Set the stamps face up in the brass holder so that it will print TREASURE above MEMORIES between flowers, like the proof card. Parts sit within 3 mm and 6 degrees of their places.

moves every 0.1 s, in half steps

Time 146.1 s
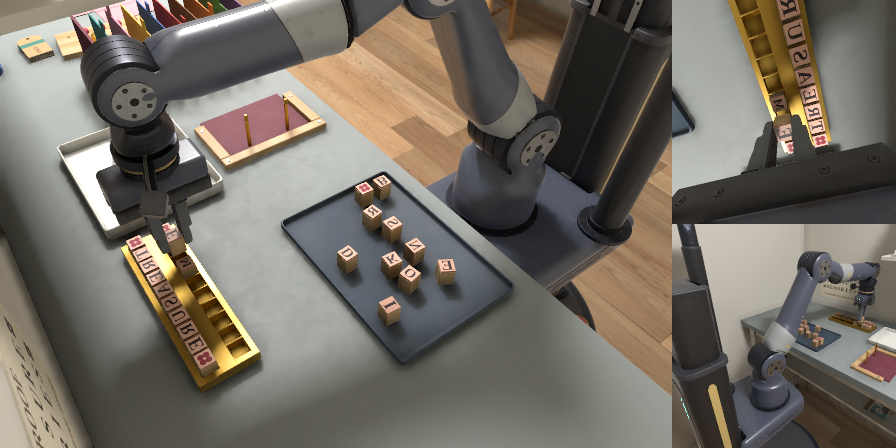C546 R450633367500600499418499443019e523562407

R504526502
R502530501
R502524501
R502520501
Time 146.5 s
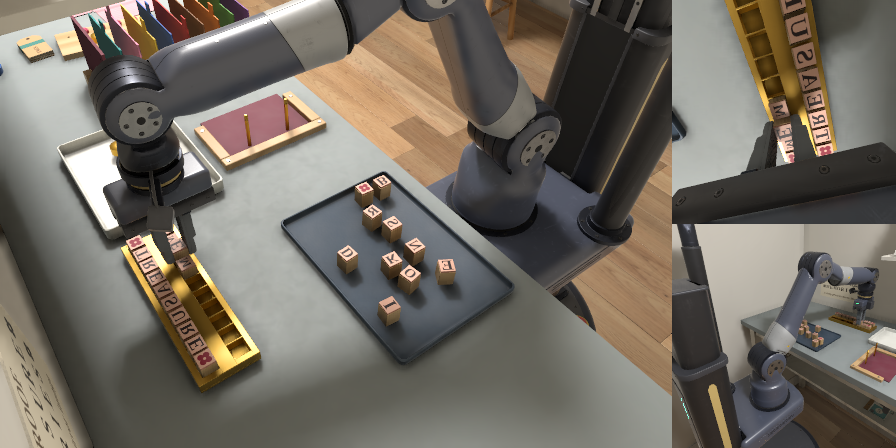C546 R450639367500600499419499442019e523563407

R501516503
R501510503
hold
hold
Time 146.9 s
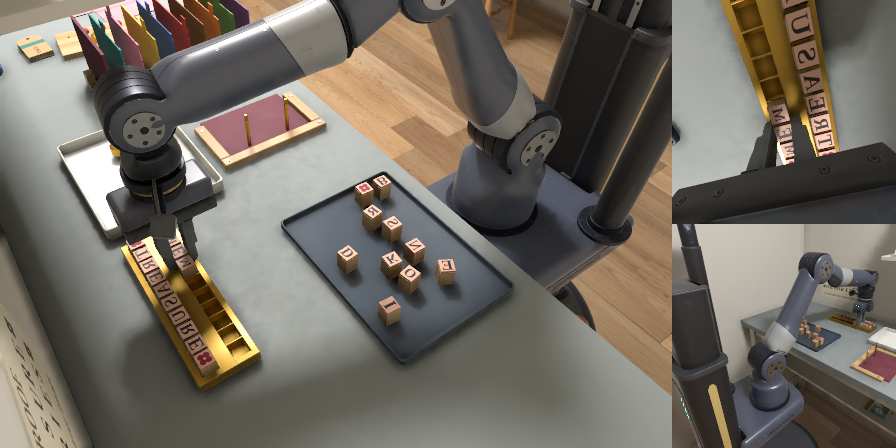C546 R450641368500600499419499442019e522563407

R502500501500500500510
R502500501500500500507
hold
hold
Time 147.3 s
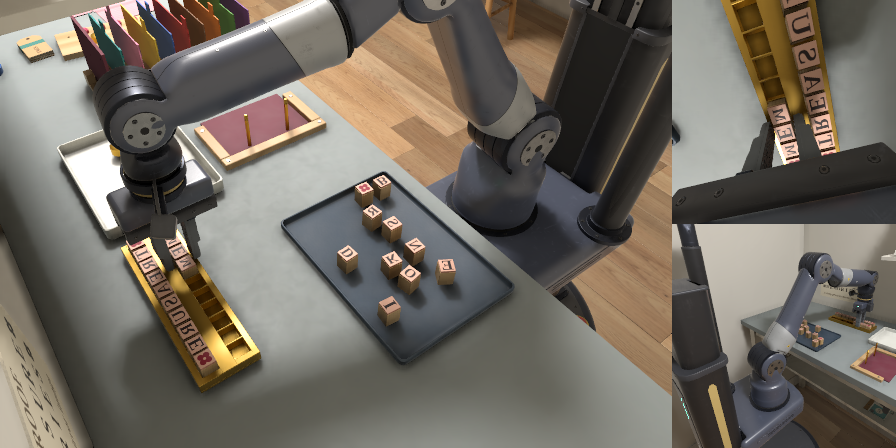C546 R450641368500600499419499442026e522563407

R502496501
R502480501
R502464501
R505466503
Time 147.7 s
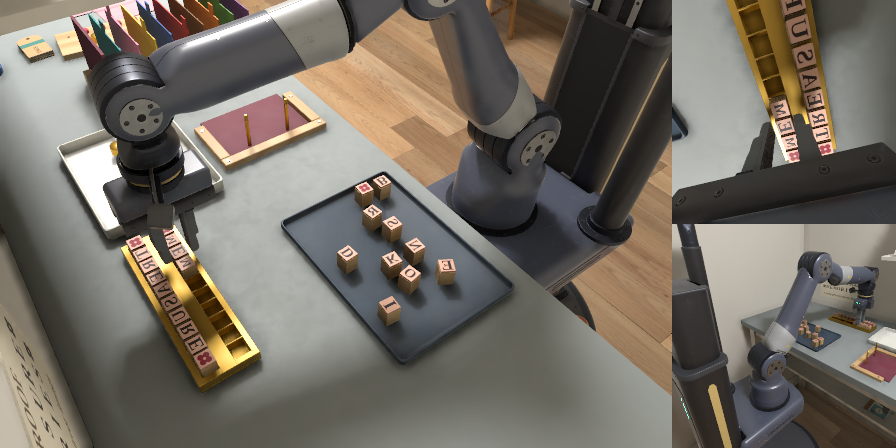C546 R450637368500600499418499442026e523562407

R513480505
R535490507
R557496511
R584498516
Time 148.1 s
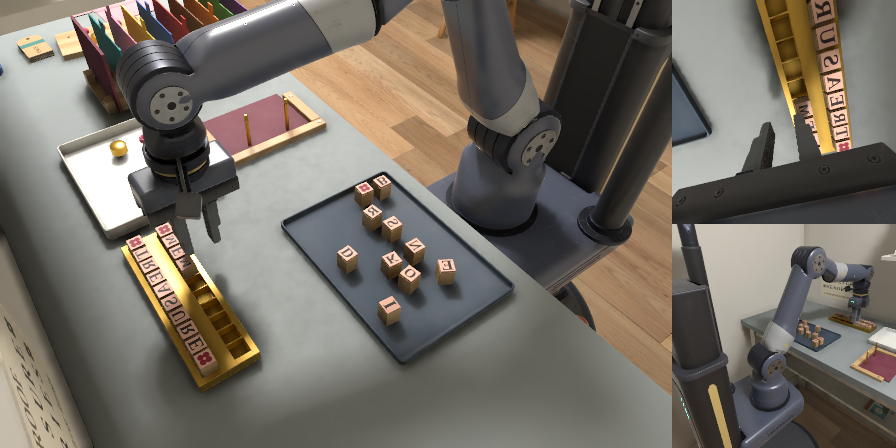C546 R459635369500600499418499442026e529558409

R603500522
R611500524500502500500
R611500524
R612500522
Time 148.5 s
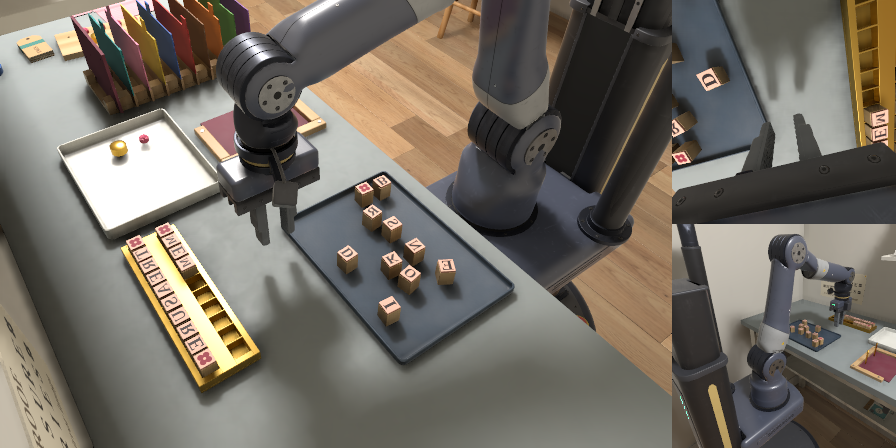C546 R484635374499600499418499443026e548549417

R612502522501502498500
R611500521
R608500522
R597500521
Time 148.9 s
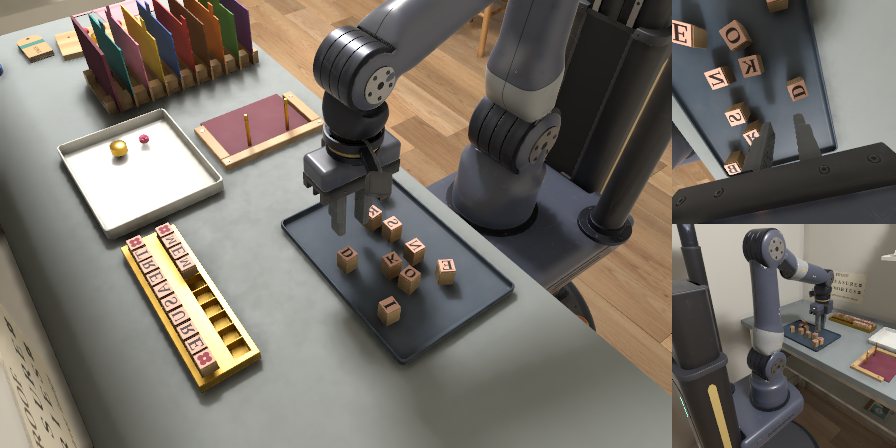C546 R508636379499600499418499443026e566545428

R583498518
R559498512
R537500508
R517500502
